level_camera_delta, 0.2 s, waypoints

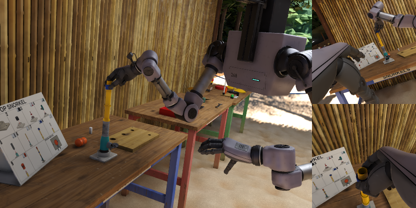R -190 237 1306, -55 78 -31, -52 -3 85, 24, tips 17 27 124, 22 65 125, 5 66 124, -12 43 56, -28 40 51. L 251 385 939, -50 75 44, 75 62 -21, 96, tips 15 12 123, 26 -105 124, 5 -106 125, -16 -106 122, -40 -102 103. Base. Camera 587, 2 22 97, 99 -11 0

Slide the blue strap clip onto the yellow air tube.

R502554498500499500486t506552467i498471487m500472485r500499500l500500500 L502500500500500500500 B500500500
